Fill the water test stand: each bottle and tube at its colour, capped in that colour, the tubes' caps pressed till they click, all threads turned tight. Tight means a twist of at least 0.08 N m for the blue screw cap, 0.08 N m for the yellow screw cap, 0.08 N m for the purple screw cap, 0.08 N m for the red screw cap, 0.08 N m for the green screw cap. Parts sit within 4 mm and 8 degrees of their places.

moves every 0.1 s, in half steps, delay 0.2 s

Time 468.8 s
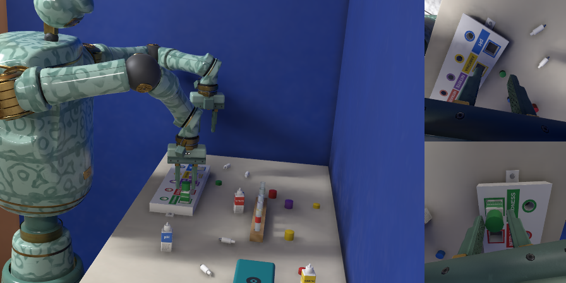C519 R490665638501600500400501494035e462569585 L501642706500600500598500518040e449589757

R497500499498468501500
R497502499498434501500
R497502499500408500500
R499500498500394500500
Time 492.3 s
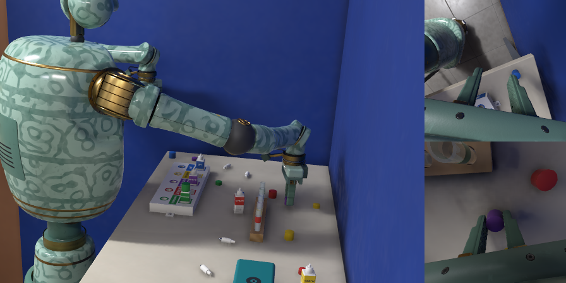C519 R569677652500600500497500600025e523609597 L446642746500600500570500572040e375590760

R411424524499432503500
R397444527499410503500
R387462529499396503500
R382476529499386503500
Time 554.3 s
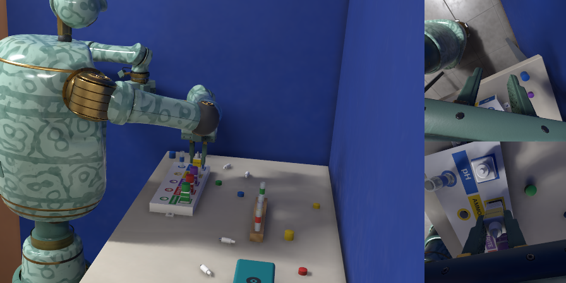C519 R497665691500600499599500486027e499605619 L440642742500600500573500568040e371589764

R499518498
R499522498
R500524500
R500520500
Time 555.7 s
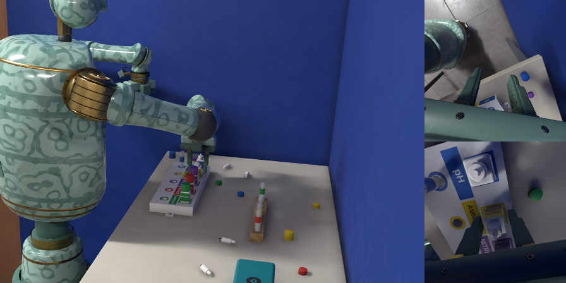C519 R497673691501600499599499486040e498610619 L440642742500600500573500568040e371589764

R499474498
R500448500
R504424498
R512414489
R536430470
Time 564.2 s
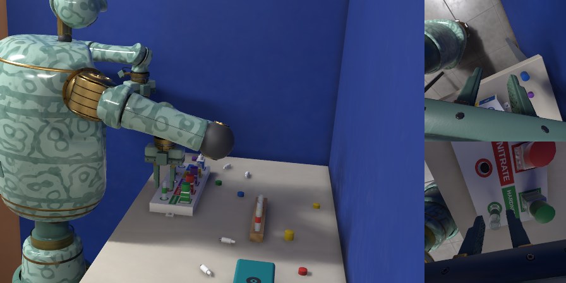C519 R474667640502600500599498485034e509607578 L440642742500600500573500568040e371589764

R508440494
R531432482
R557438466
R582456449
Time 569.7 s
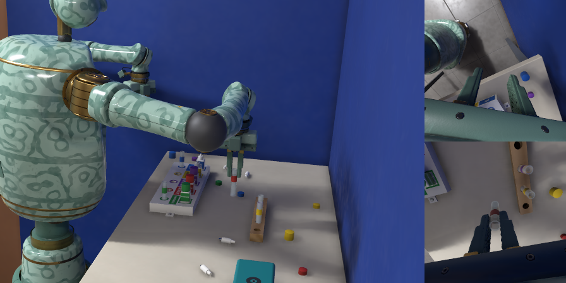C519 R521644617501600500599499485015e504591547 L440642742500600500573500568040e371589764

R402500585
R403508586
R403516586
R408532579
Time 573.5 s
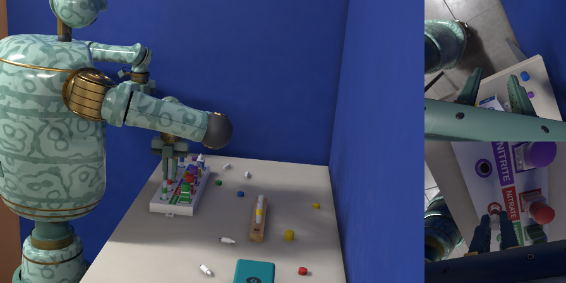C519 R476667658500600499599499485015e508606594 L440642742500600500573500568040e371589764

hold
R499496498
R499476498
R501452497
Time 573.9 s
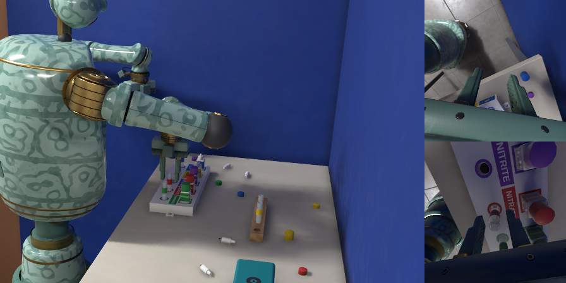C519 R476667658500600499599499485034e508606594 L440642742500600500573500568040e371589764

R520434490
R543428478
R569438464
R593458454500500500500
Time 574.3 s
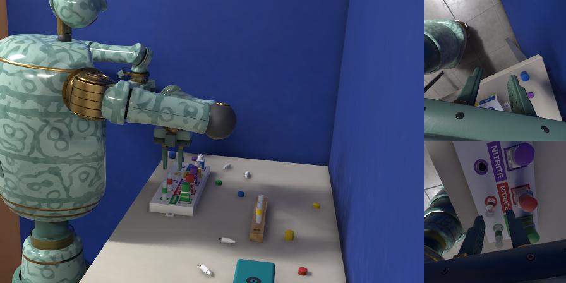C519 R479656656501600499599499485034e510599593 L440642742500600500573500568040e371589764

R606474447e500494417
R609486446
R607498447
R607504447
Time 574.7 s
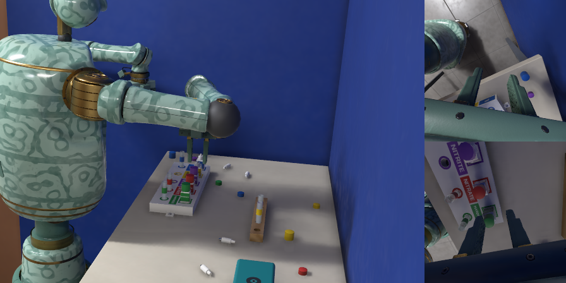C519 R500647646500600500599500485034e511593576 L440642742500600500573500568040e371589764

R607508447
R607516447
R604524448
R600534450
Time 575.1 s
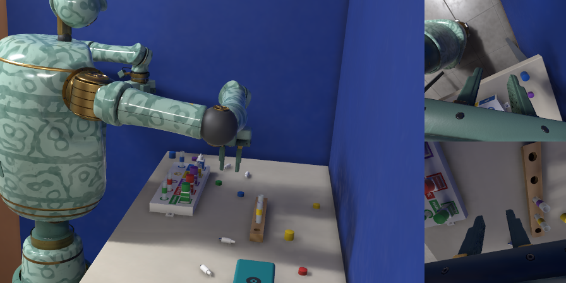C519 R524648634499600500599501485034e509594564 L440642742500600500573500568040e371589764

R576540463
R545540479
R521528489
hold
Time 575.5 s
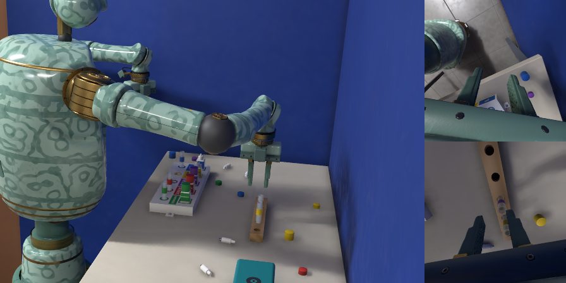C519 R543656624499600500599501485034e508598561 L440642742500600500573500568040e371589764

R498502501
hold
hold
hold
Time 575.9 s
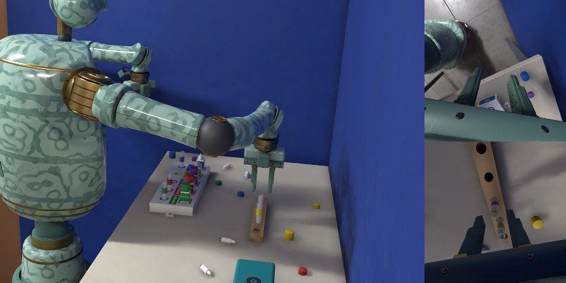C519 R544658623500600500599500485034e508599561 L440642742500600500573500568040e371589764

R499498503
hold
R501498502
hold
hold
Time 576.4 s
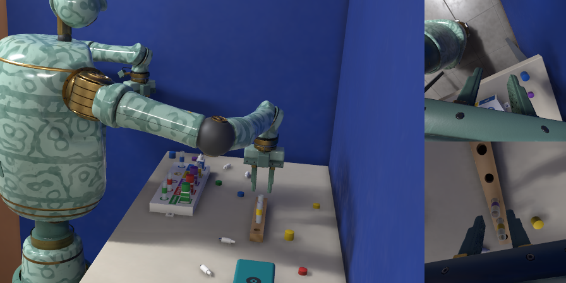C519 R544658624500600500599500485034e508599561 L440642742500600500573500568040e371589764

R499508498
R499520498
R500530500
R500532500
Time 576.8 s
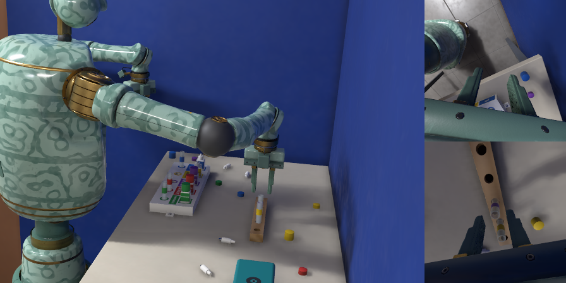C519 R545660624500600500599500485034e508600562 L440642742500600500573500568040e371589764

R497526499
R497518499
hold
hold
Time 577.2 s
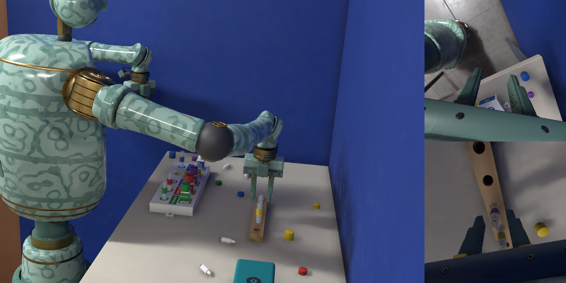C519 R544666624500600500599500485034e507603562 L440642742500600500573500568040e371589764

hold
hold
hold
R501498497
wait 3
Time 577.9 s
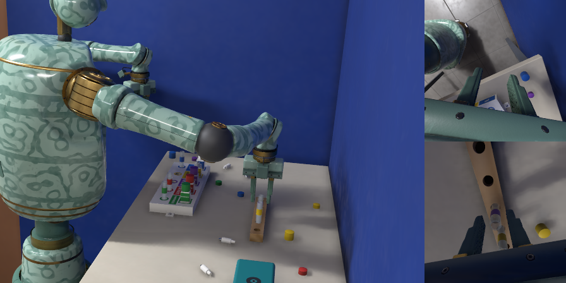C519 R544667624500600500599500485034e507603562 L440642742500600500573500568040e371589764

R500500500500500500466
hold
hold
hold
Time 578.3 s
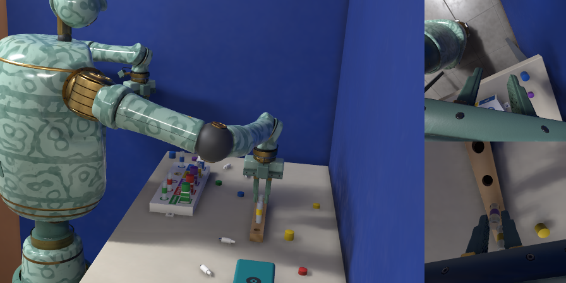C519 R545667624500600500599500485015e507603562 L440642742500600500573500568040e371589764

R499484498
R499454498
R492426506
R479410516
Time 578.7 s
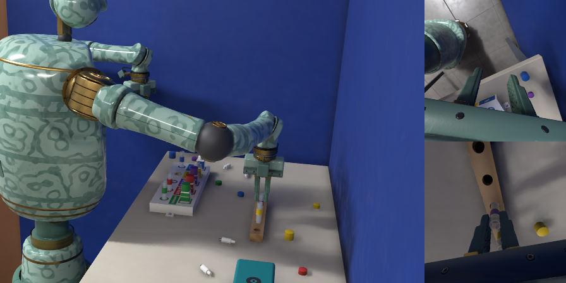C519 R545664623500600500599500485015e507603562 L440642742500600500573500568040e371589764

R454412533
R428432553501500502500
R412452568
R404466572
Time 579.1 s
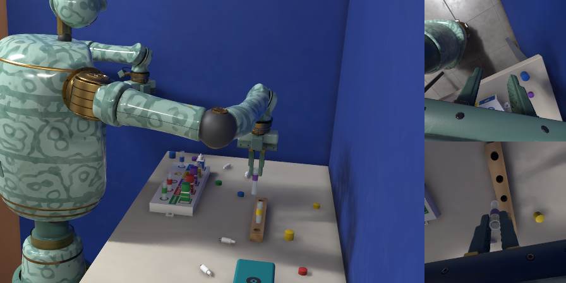C519 R538646629501600500599499485015e509594562 L440642742500600500573500568040e371589764

R399478575
R397488576
R399496575
R398504578
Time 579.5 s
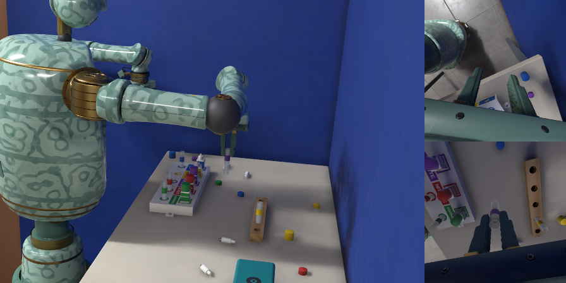C519 R517639645501600500599499485015e511589571 L440642742500600500573500568040e371589764

R402514576
R401526574e489514591
R407542568e482532588
R419560560501500502500
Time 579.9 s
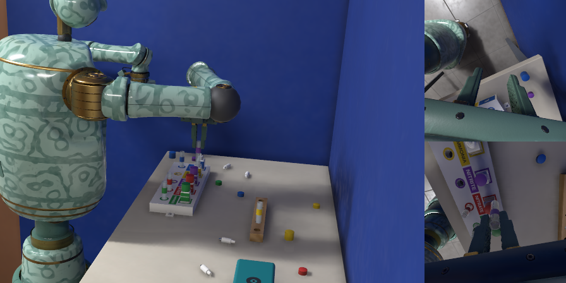C519 R495641663501600500599499485015e512587590 L440642742500600500573500568040e371589764

R440568545
R467564524
R487544509
R496520502
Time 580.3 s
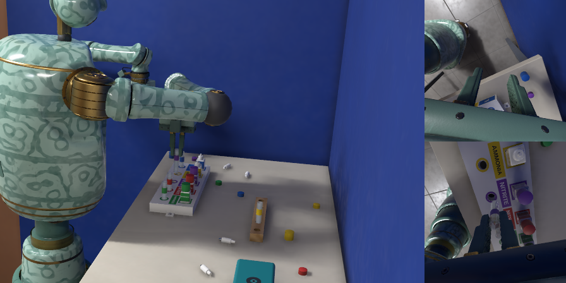C519 R479654674500600499599500485015e507595607 L440642742500600500573500568040e371589764

hold
hold
hold
R500506500499500498500
R498514501
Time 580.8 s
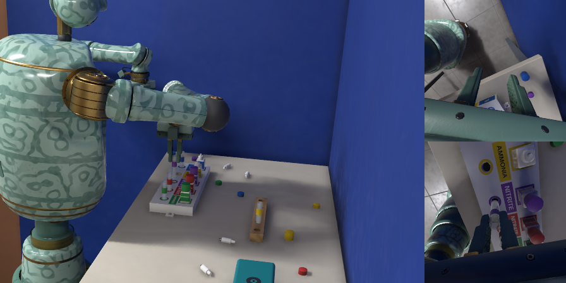C519 R478659675500600500599500485015e506599608 L440642742500600500573500568040e371589764

R498516501
R500518500
R500522500
R500524500
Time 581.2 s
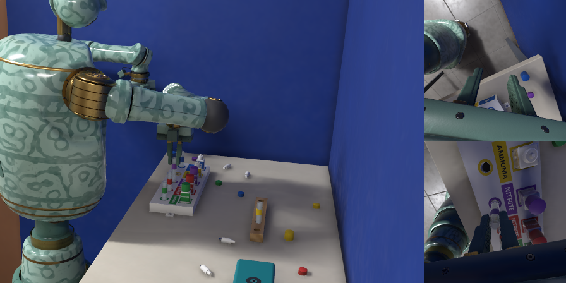C519 R478661675501600499599499485015e505600609 L440642742500600500573500568040e371589764

R499520498
R499514498
R499508498
hold
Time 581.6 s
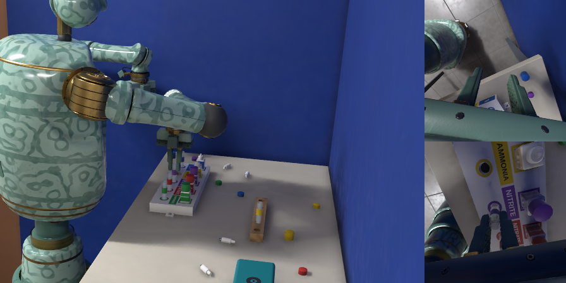C519 R479666675501600499599499485015e505604609 L440642742500600500573500568040e371589764

hold
R500502500500500500513 L500500500500500500504
hold
hold
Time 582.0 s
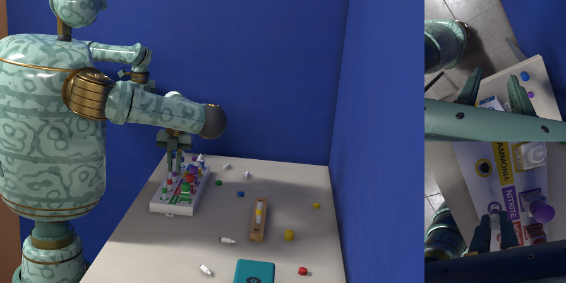C519 R478667675501600500599499485015e505604609 L440642742500600500573500568041e371589764

hold
R499484498 L513510503500492500500
R499458498 L536530508500478500500
R514444488500502500500 L560554516500470500500
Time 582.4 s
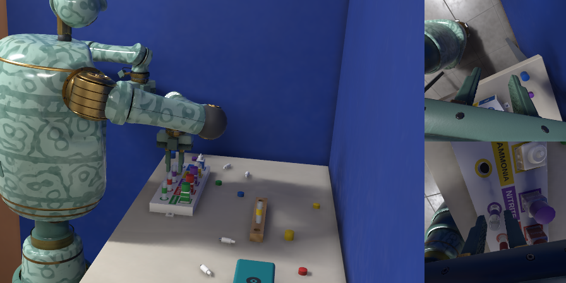C519 R478667675501600499599499485028e504605609 L441642743500600500573500568044e371589764

R538448469500506500500 L580574524500466500500
R559456449500512500500e525472435 L589586524499474498500
R578462433500520500500e524478416 L591590523501488497500
R587466424498530501500 L575584519
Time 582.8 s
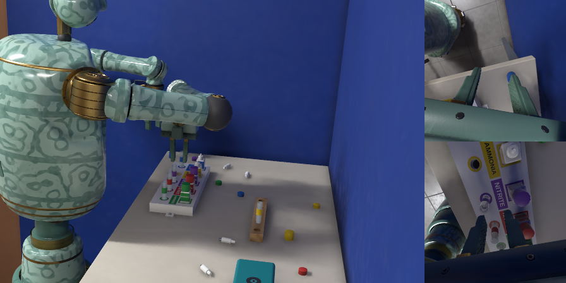C519 R484656671501600500598499482028e508597604 L455656747499600499556501583044e383595763

R588468423498536501500 L552568514
R586472422500540500500 L527544509
R586474422500542500500 L508518503
R587476424498538501500 L502502499
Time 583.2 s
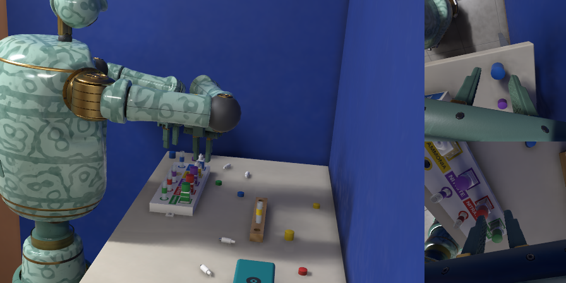C519 R503648654500600500591500459028e512591585 L469673750499600499553501585044e398605758

R586478426498532501500
R575482436499524498500
R557486450499514498500
R534492469500508500500
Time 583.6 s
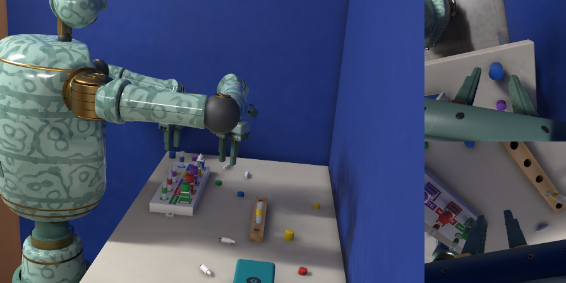C519 R522643637500600500577501436028e511587567 L470674751500600500553500584044e399606757

R511496487
hold
hold
hold
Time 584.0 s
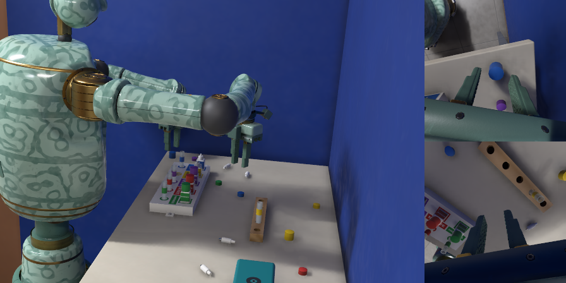C519 R528642631500600501573501432028e509586561 L470674751500600500554500584044e399606757

hold
R498500501
hold
R498500501
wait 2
L500508500
L503518501
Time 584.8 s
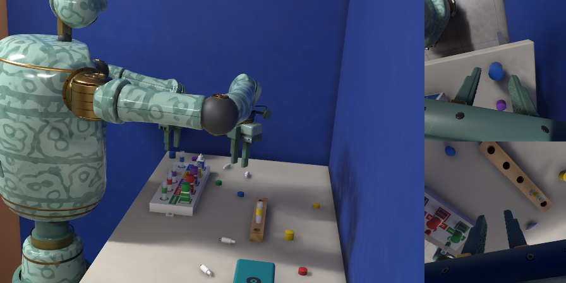C519 R528642632500600500573501432028e509586562 L470674751500600500554500584044e399606757

L503528501
L501530502
L500524500500500500500
L499516498
